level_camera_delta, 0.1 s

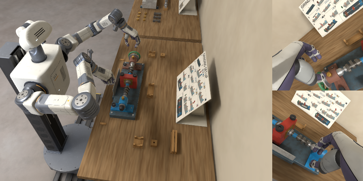R -170 934 926, 6 99 10, 99 -5 -9, 20, tips 15 29 125, 23 64 125, 6 64 125, -10 40 66, -21 39 60. L -28 882 1231, 0 100 -1, -99 0 14, 38, tips 15 -20 125, 24 -73 125, 6 -73 125, -10 -40 66, -21 -39 59. Base. Camera 1145, 0 74 68, 100 0 0

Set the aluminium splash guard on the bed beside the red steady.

R496495484499500500501t500500500r500500500l500500500 L500500500500500500500t500500500i500500500m500499500r500500500l500499499
